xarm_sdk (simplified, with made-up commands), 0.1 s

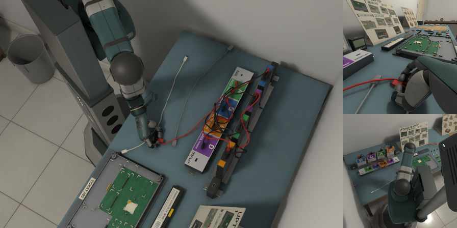R -20 -383 0, 35 -57 -75, -85 -52 0, 2, tips 18 35 106, 19 60 108, 6 45 63. Base. Camera -290 -937 1431, 24 38 -89, 76 -64 -7
arm.set_servo_cartesian([-19.5, -383.1, 0.2, 179.9, -41.7, -58.4])
arm.set_gripper_position(18)
arm.move_thumb(17.7, 35.2, 106.0)
arm.move_index(18.9, 60.0, 107.6)
arm.move_middle(6.3, 44.5, 62.9)
base.move(0.0, 0.0, 0.0)

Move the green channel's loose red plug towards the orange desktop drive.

arm.set_servo_cartesian([-18.6, -383.3, 5.2, 179.9, -41.7, -58.4])
arm.set_gripper_position(0)
arm.move_thumb(18.7, 44.7, 100.5)
arm.move_index(19.9, 51.0, 102.6)
arm.move_middle(6.3, 45.5, 62.9)
base.move(0.1, 0.0, 0.0)
